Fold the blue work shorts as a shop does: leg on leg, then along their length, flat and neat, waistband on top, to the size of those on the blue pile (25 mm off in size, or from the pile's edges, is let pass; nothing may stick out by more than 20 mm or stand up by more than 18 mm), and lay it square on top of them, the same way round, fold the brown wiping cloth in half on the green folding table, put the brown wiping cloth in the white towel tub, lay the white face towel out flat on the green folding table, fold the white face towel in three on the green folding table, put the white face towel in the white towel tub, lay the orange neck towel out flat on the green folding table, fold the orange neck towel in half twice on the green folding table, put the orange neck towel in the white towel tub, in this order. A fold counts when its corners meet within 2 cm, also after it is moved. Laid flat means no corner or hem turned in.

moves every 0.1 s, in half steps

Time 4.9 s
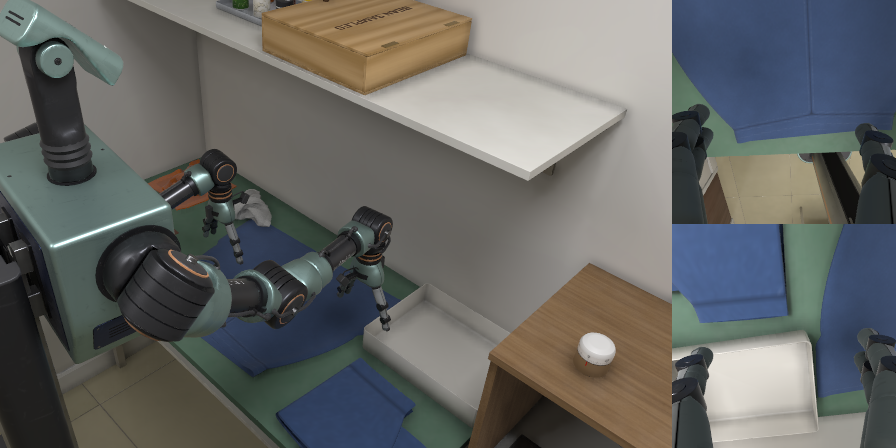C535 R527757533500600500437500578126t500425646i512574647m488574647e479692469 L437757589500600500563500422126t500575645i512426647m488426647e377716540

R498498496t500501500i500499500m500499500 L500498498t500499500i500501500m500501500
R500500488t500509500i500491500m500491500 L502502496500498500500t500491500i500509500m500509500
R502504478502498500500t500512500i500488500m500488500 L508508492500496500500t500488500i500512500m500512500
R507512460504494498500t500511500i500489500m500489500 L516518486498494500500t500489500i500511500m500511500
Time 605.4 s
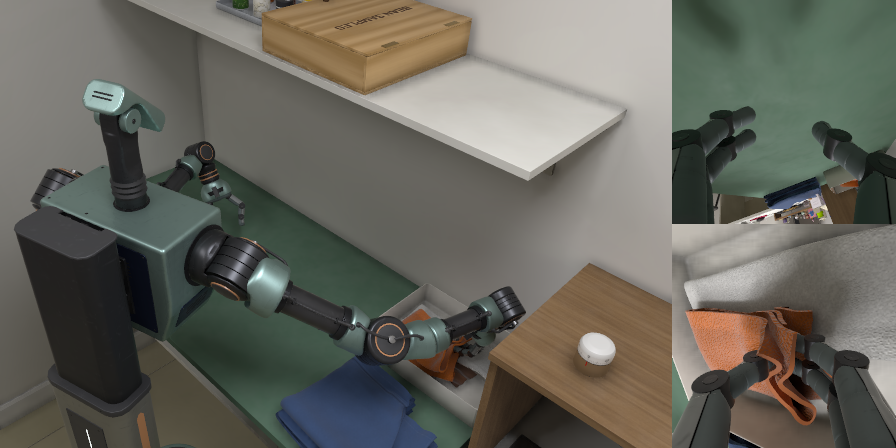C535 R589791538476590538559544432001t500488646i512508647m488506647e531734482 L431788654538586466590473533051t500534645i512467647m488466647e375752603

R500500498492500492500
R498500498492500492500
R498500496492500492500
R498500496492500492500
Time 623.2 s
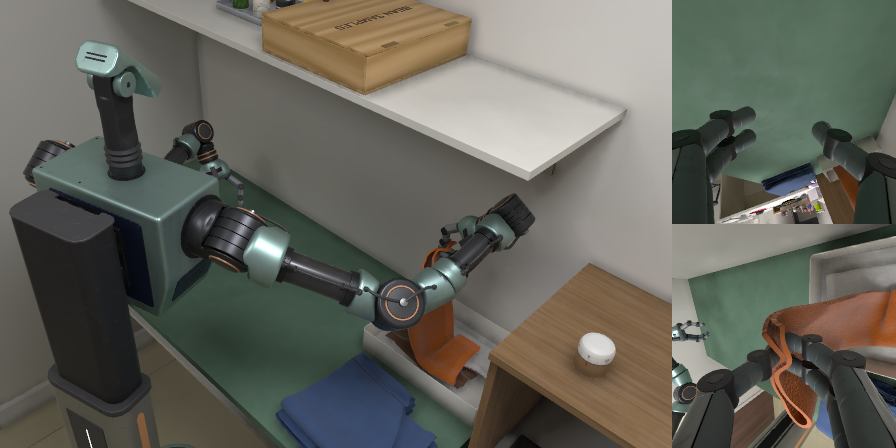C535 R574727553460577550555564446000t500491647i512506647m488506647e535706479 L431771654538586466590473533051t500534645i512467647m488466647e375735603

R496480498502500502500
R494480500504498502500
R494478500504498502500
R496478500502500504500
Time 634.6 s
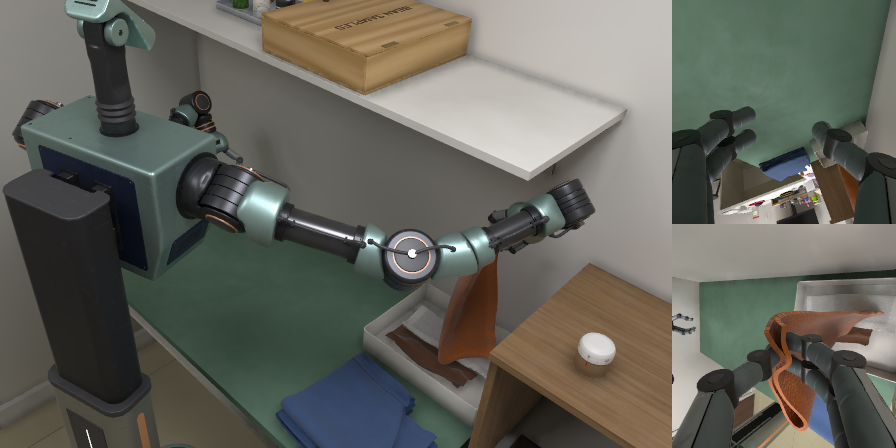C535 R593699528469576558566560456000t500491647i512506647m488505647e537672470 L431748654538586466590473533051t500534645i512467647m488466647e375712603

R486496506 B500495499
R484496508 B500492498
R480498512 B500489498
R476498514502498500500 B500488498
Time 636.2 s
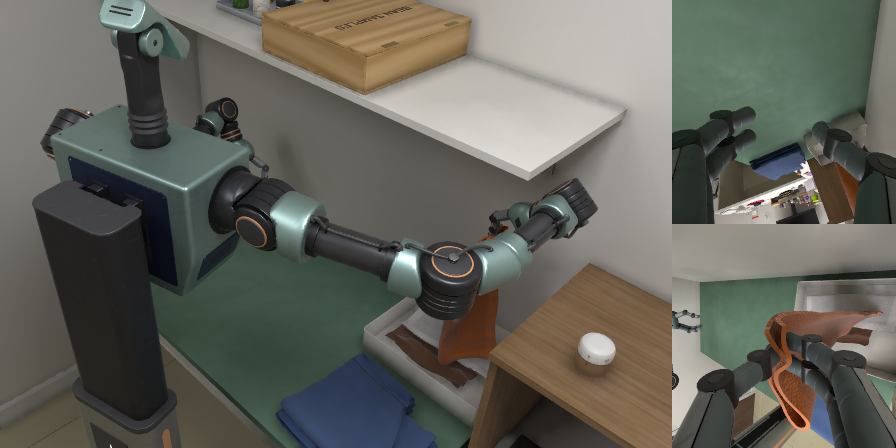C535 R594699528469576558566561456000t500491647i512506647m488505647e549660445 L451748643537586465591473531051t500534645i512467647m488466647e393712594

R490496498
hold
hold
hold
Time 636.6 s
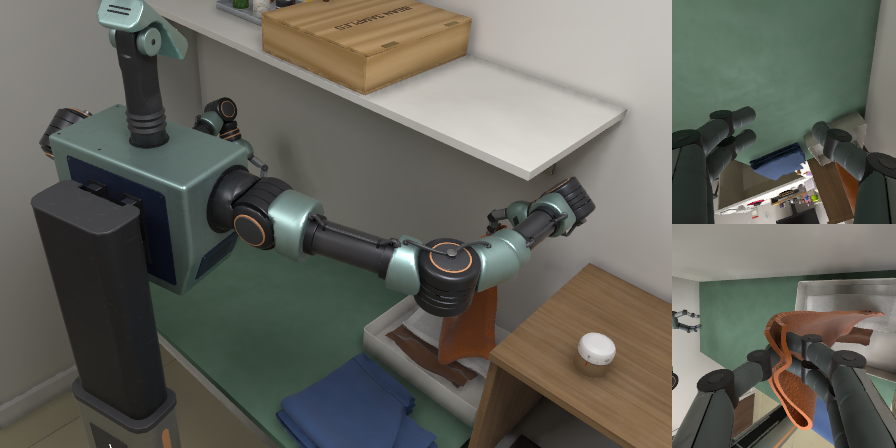C535 R593699528469576557566560456000t500491647i512506647m488505647e549660445 L450748644537586465591473531051t500534645i512467647m488466647e393712594

hold
hold
hold
hold
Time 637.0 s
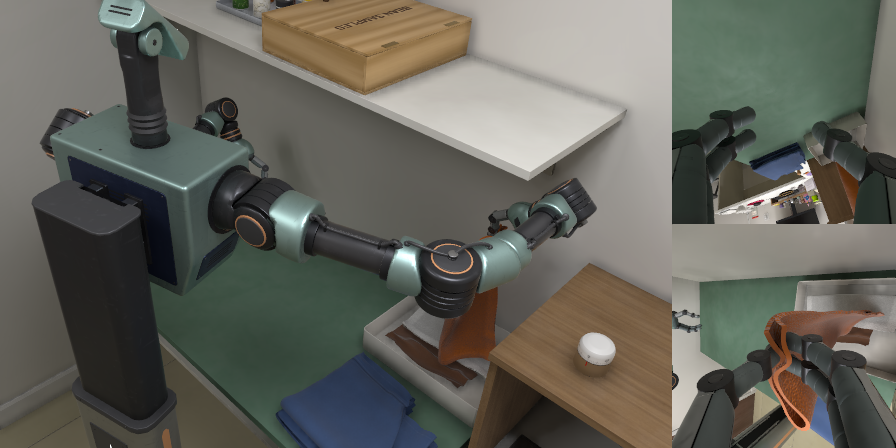C535 R594699528469576558566561456000t500491647i512506647m488505647e549660445 L451748644537586465591473531051t500534645i512467647m488466647e393712594

hold
hold
hold
hold
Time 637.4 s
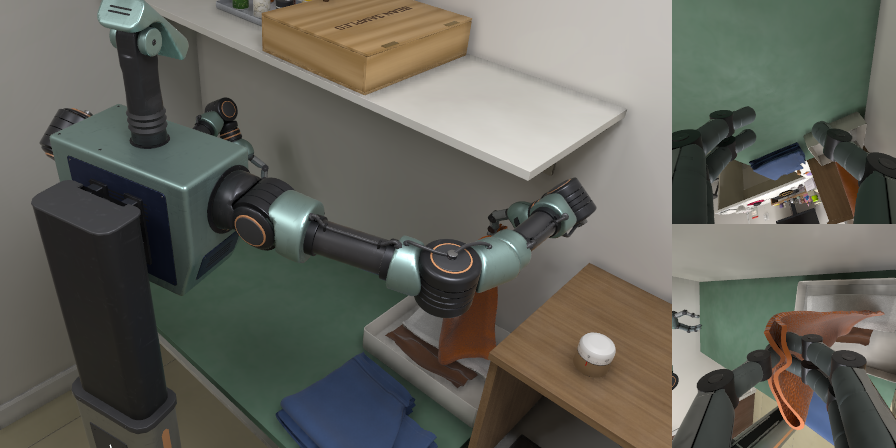C535 R594699528469576557566560456000t500491647i512506647m488505647e549660445 L450748644537586465591473531051t500534645i512467647m488466647e393712594

hold
hold
hold
hold
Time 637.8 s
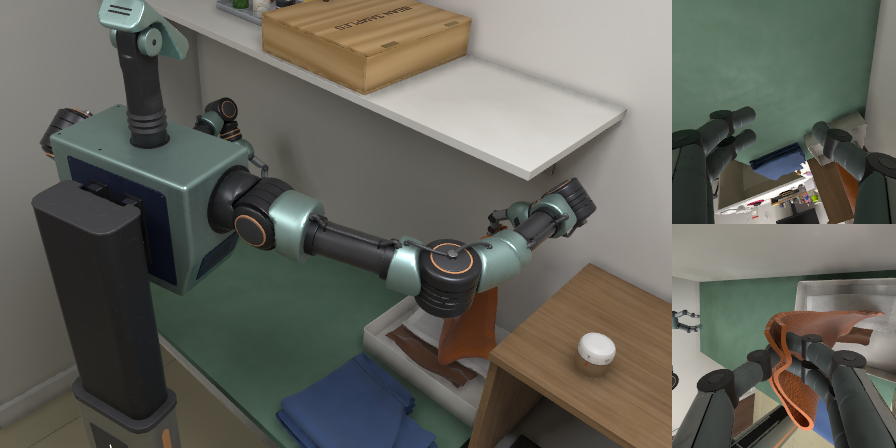C535 R594699528469576557566560456000t500491647i512506647m488505647e549660445 L451748644537586465591473531051t500534645i512467647m488466647e393712594

R494494496
R494490496
R494486498
R492486498
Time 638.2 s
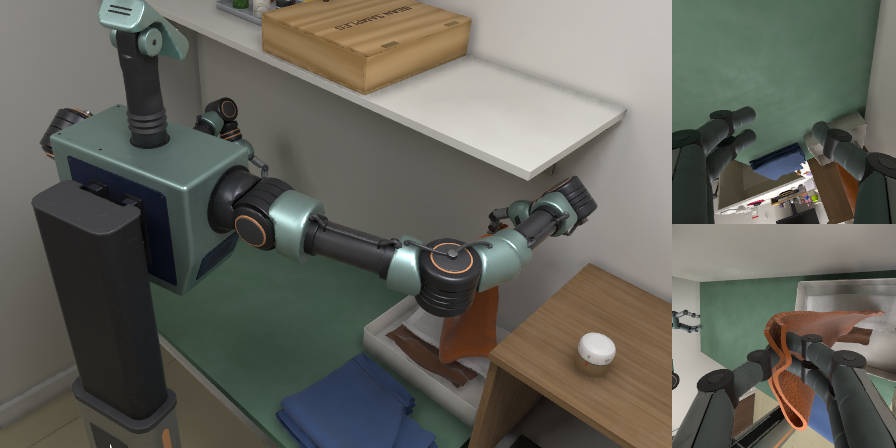C535 R594698528469576557566560456000t500491647i512506647m488505647e549660445 L451748644537586465591473531051t500534645i512467647m488466647e393712594

R494490496500498498500
R496494494502496498500
R496496494
R498496492502496498500
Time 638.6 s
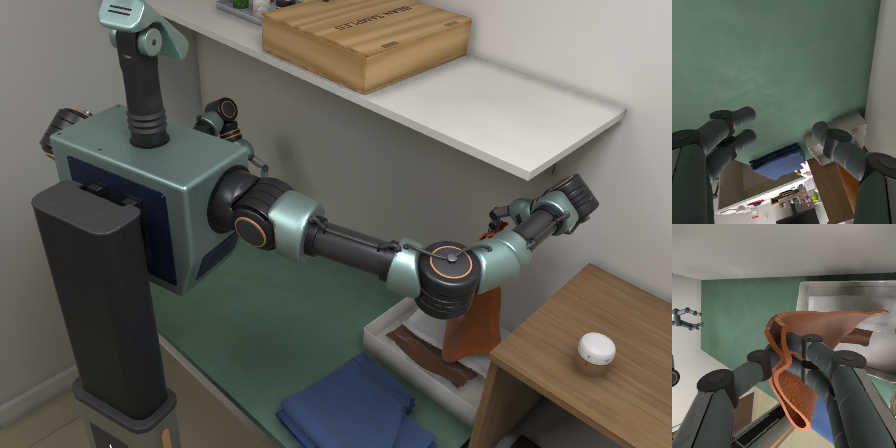C535 R594696528468575558567560458000t500491647i512506647m488505647e549662446 L451748644537586465591473531051t500534645i512467647m488466647e393712594

R500496490
R500496490502496498500
R500496488502496498500
R502498486502496498500
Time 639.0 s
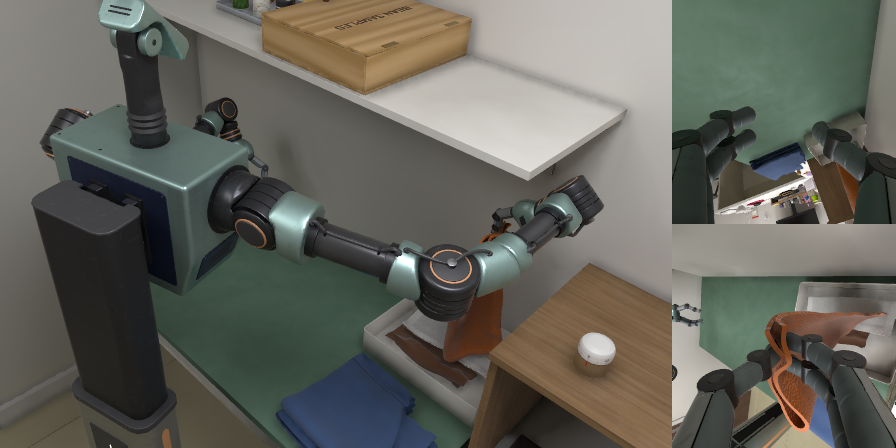C535 R595696526468575558570560461000t500491647i512506647m488505647e549664447 L451748644537586465591473531051t500534645i512467647m488466647e393712594

R504498482502496498500
R506498482502496498500
R508496482502496498500
R508496480502496496500
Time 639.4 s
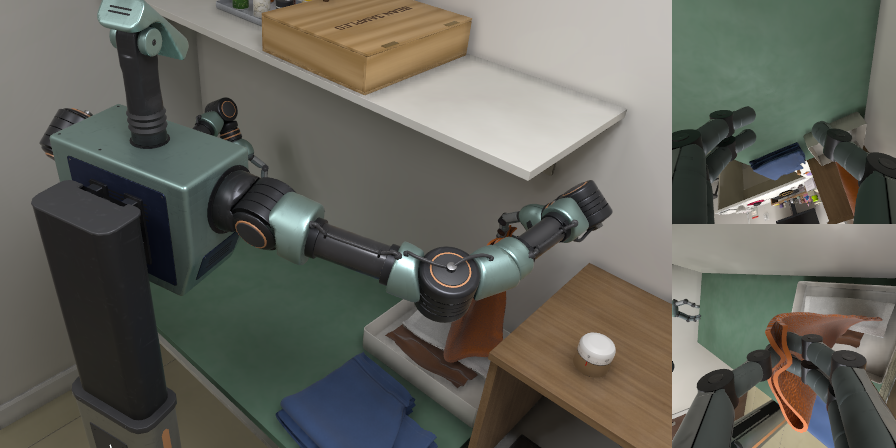C535 R598696523467575558571560464000t500491647i512506647m488505647e549666448 L451748644537586465591473531051t500534645i512467647m488466647e393712594

R510498478 L496498500
R510498478500496498500
R508496480502496498500
R508498482502496498500
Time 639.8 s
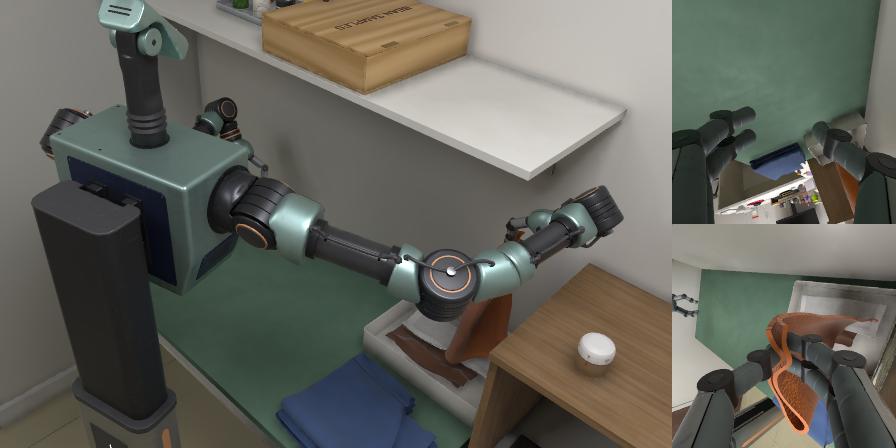C535 R601696519467574558573559466000t500491647i512506647m488505647e550668451 L450748644537586465591473531051t500534645i512467647m488466647e393712594

R506498484
R500498490
R496496494
hold
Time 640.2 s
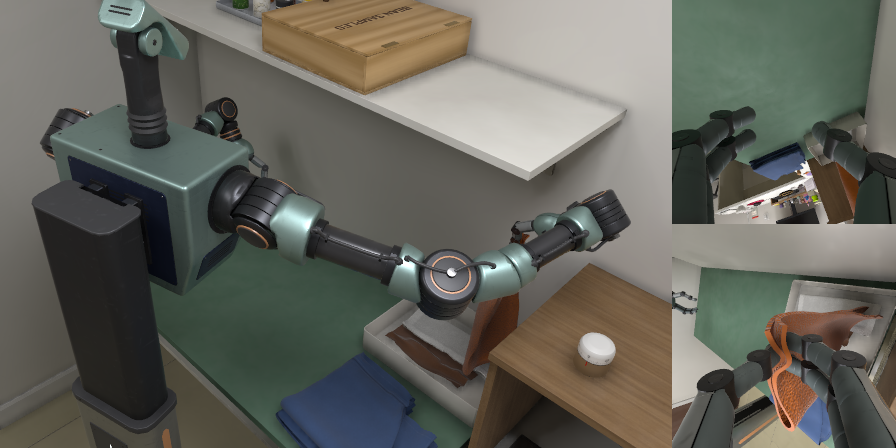C535 R603696517466574558574559467000t500491647i512506647m488505647e550669452 L450748644537586465591473531051t500534645i512467647m488466647e393712594

hold
hold
hold
hold
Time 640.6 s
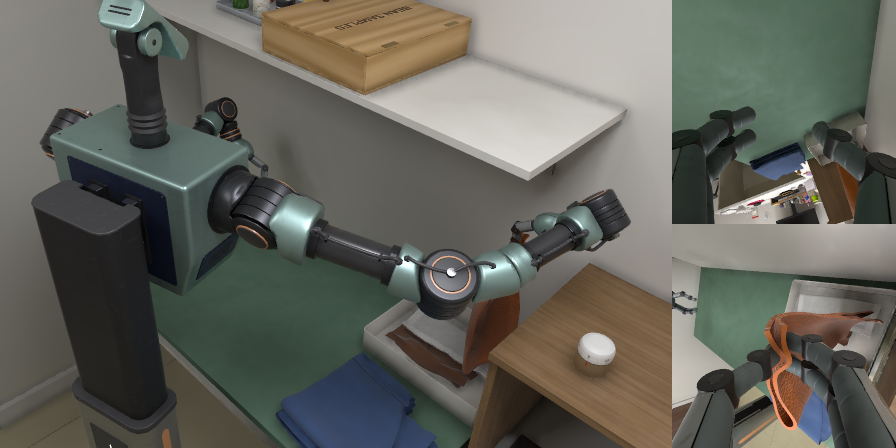C535 R603696516466575558574559467000t500491647i512506647m488505647e550669452 L450748644537586465591473531051t500534645i512467647m488466647e393712594

hold
hold
hold
hold
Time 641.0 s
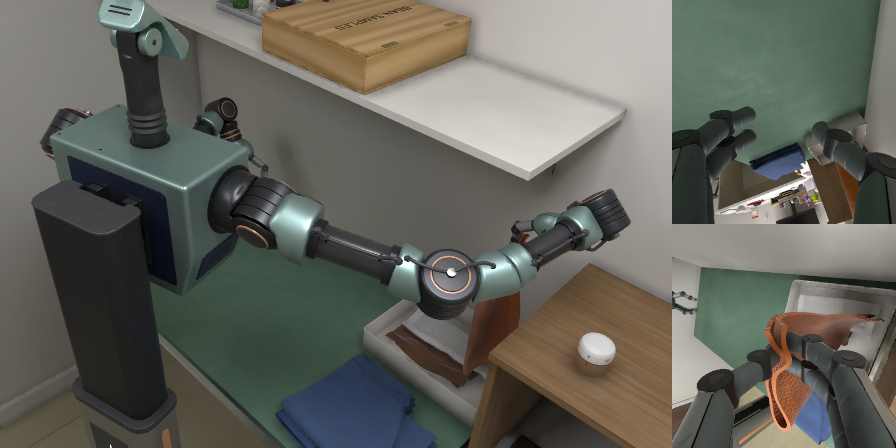C535 R603696516466575558574559467000t500491647i512506647m488505647e550669452 L450748644537586465591473531051t500534645i512467647m488466647e393712594

hold
hold
hold
hold
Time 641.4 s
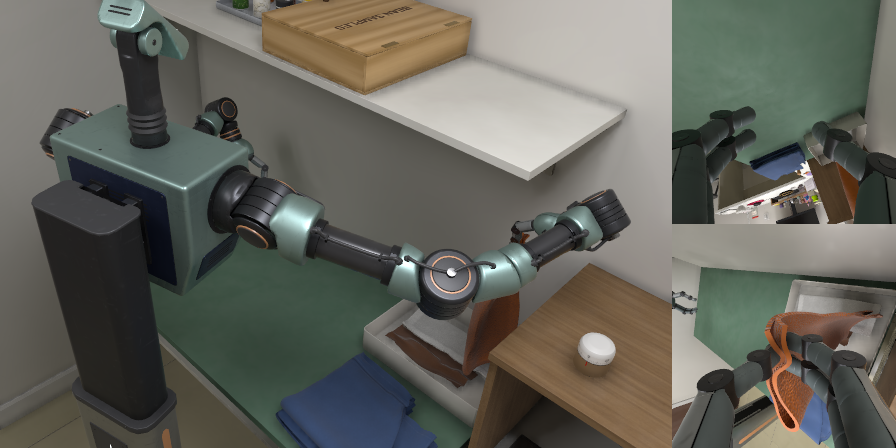C535 R603696516466575558574559467000t500491647i512506647m488505647e550669452 L450748644537586465591473531051t500534645i512467647m488466647e393712594

hold
hold
hold
hold
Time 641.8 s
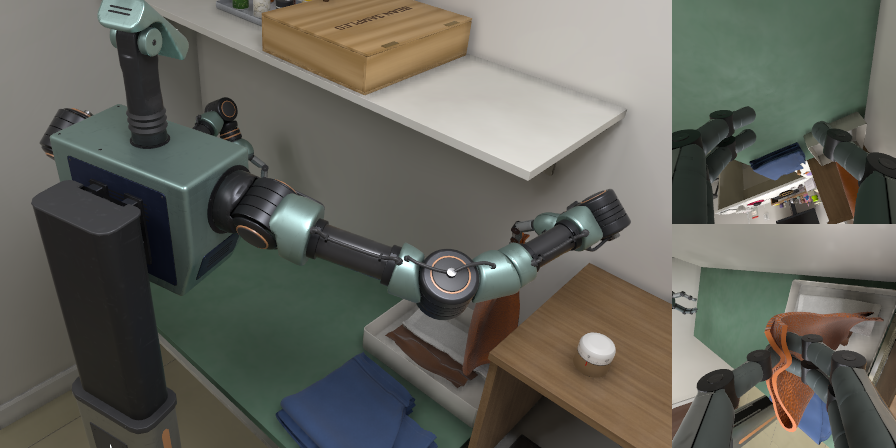C535 R603696516466575558574559467000t500491647i512506647m488505647e550669452 L450748644537586465591473531051t500534645i512467647m488466647e393712594

hold
hold
hold
hold
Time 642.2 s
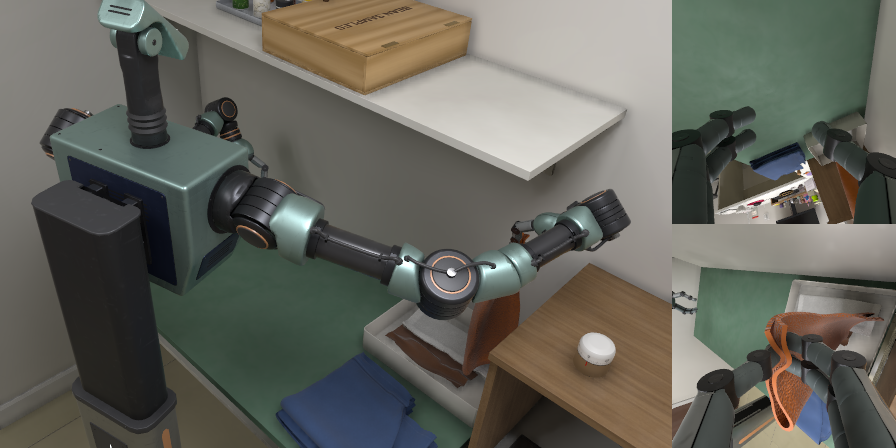C535 R603696516466575558574559467000t500491647i512506647m488505647e550669452 L450748644537586465591473531051t500534645i512467647m488466647e393712594

hold
hold
hold
hold
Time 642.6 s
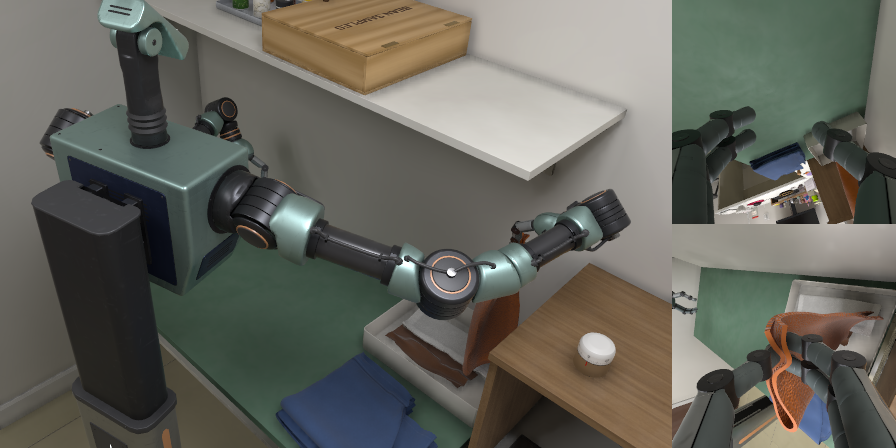C535 R603696516466575558574559467000t500491647i512506647m488505647e550669452 L450748644537586465591473531051t500534645i512467647m488466647e393712594

hold
hold
hold
hold
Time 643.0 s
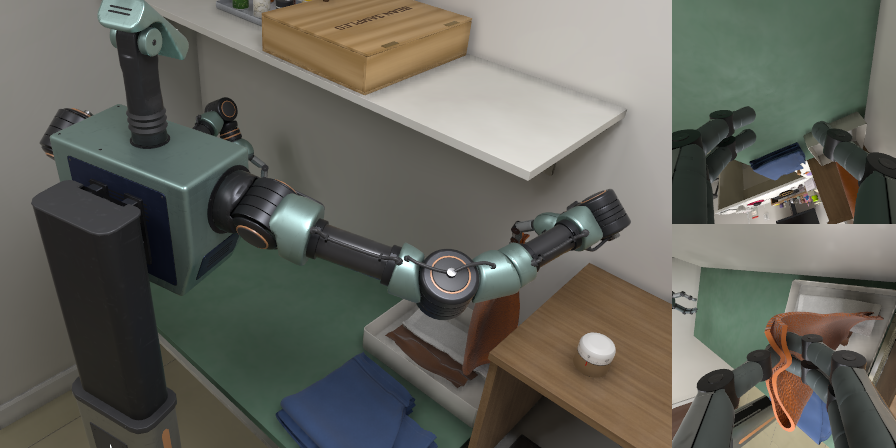C535 R603696516466575558574559467000t500491647i512506647m488505647e550669452 L450748644537586465591473531051t500534645i512467647m488466647e393712594

hold
hold
hold
hold
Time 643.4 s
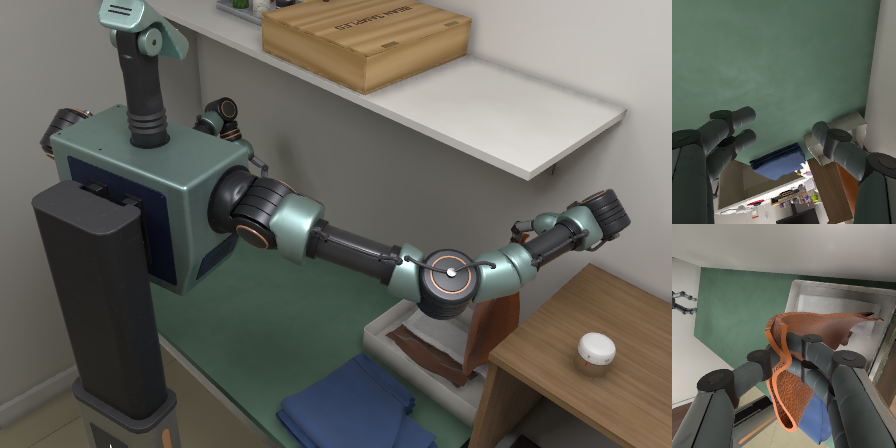C535 R603696516466575558574559467000t500491647i512506647m488505647e550669452 L450748644537586465591473531051t500534645i512467647m488466647e393712594

R494500498500498500500
R494504498
R492508498
R490510500500498500500
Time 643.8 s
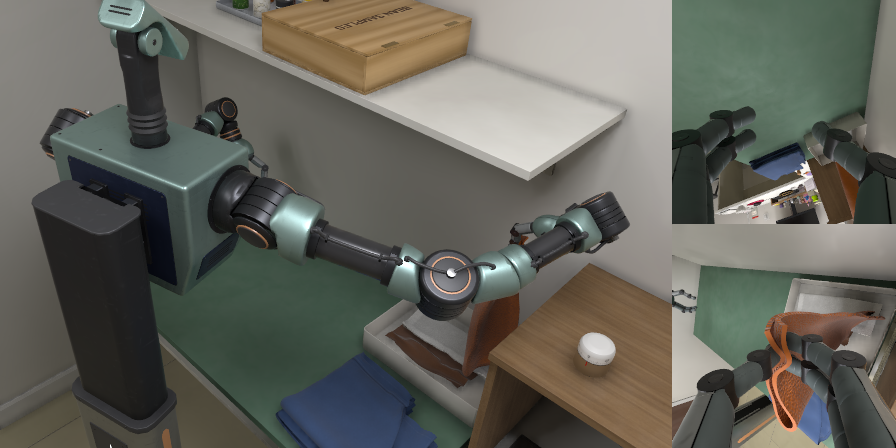C535 R602698516466575557574559468000t500491647i512506647m488505647e550669452 L450748644537586465591473531051t500534645i512467647m488466647e393712594

R488512500
R486512502498498500500
R486510502498496500500
R484508504
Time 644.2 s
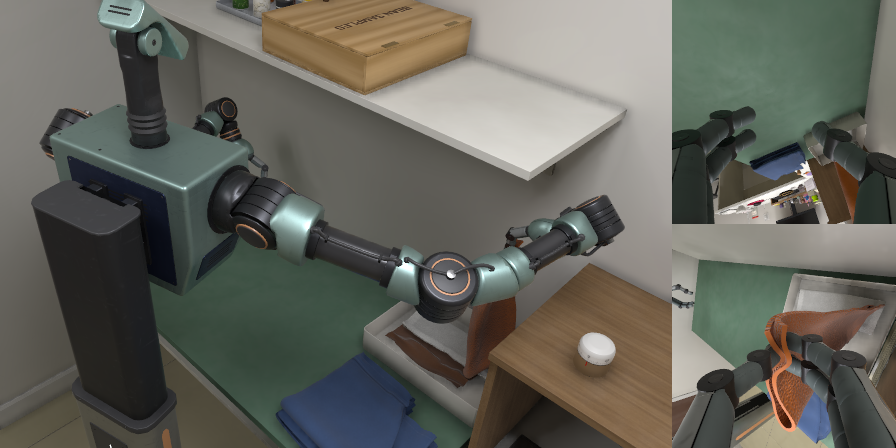C535 R600701517464575555575559469000t500491647i512506647m488505647e550670452 L450748644537586465591473531051t500534645i512467647m488466647e393712594

R484506506
R482504506
R482502508500498500500
R482500508
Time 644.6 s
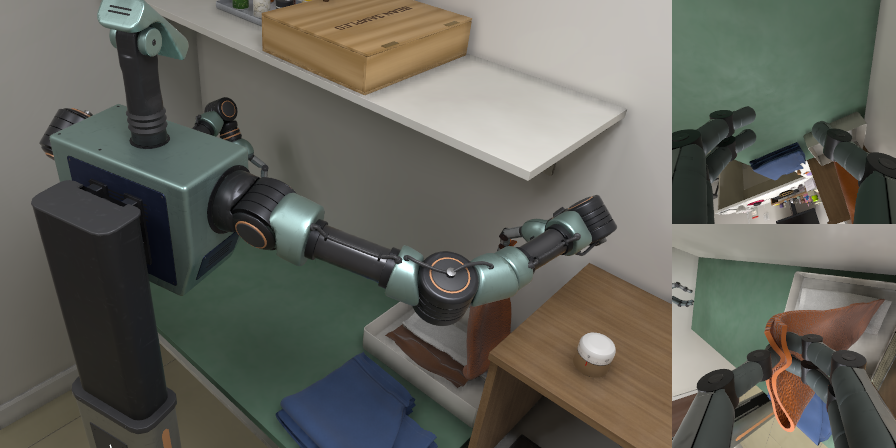C535 R598702519463575555575559469000t500491647i512506647m488505647e549669449 L450748644537586465591473531051t500534645i512467647m488466647e393712594

R480502510
R480502510
R480502510500498500500
R480502510
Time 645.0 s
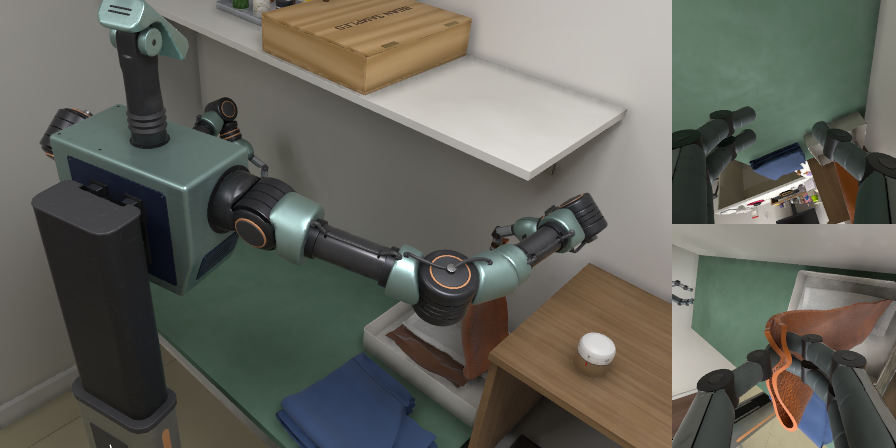C535 R595704522463575554575559470000t500491647i512506647m488505647e549667447 L450748644537586465591473531051t500534645i512467647m488466647e393712594

R482502510
R482502510500498500500
R482502510
R482504510
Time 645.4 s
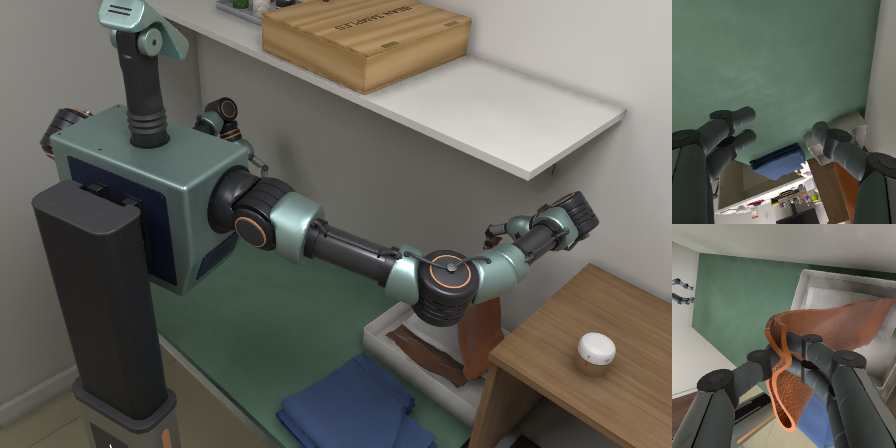C535 R592705524462575554575559471000t500491647i512506647m488505647e549667447 L450748644537586465591473531051t500534645i512467647m488466647e393712594

R482504510498500500500
R484504510
R484504510
R484506508
